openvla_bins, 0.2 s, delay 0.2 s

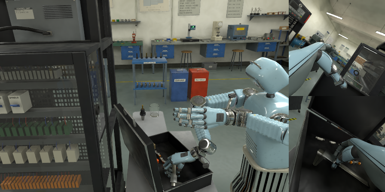R 163 427 1076, 3 93 36, -99 -3 17, 31, tips 17 67 127, 25 114 127, 7 114 128, -11 107 122, -28 110 106. L 166 62 807, -78 -6 63, 63 1 78, 108, tips 16 -23 126, 25 -155 127, 7 -155 127, -11 -156 122, -28 -156 103. Camera 817, -2 -93 -37

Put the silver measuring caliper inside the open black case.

128 115 123 128 128 128 156 128 114 129 128 139 128 128 139 128 128 139 129 128 141 128 128 128 128 128 128 128 255 128 128 128 128 128 128 128 128 128 128 128 128 128 128 128
